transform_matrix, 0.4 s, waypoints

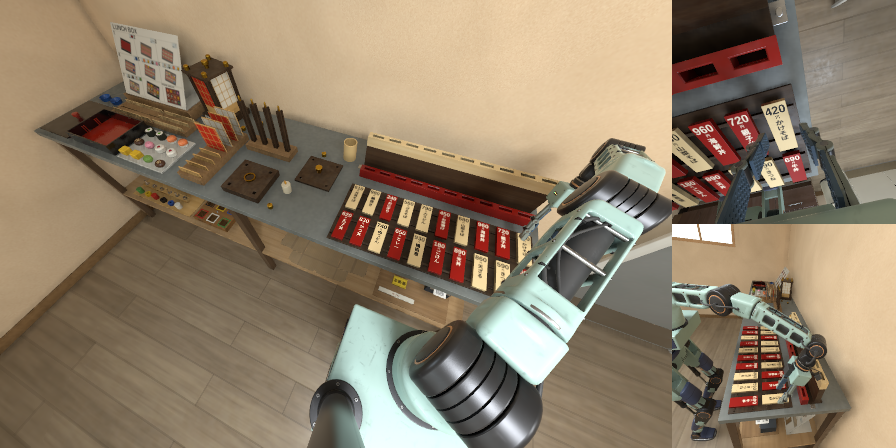R 557 -313 74, -34 0 -94, 0 -100 0, 55. Base. Camera -17 161 718, 49 20 -85, 38 -92 0
matrix: 0.939 0.001 -0.344 0.557 0.002 -1.000 0.003 -0.313 -0.344 -0.004 -0.939 0.074; gripper: 0.055
base: 0.000 0.000 0.000

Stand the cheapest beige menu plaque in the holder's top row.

matrix: 0.939 0.010 -0.343 0.559 0.011 -1.000 -0.001 -0.310 -0.343 -0.003 -0.939 0.035
